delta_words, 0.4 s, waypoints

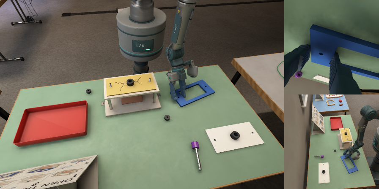R 239 676 553, 26 81 -53, 90 1 44, 46. Base. Camera 695, 1 77 64, 100 -1 0

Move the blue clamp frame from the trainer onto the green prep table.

R left 1 up 1 near 1 tipaway 0 close 10 B500500500
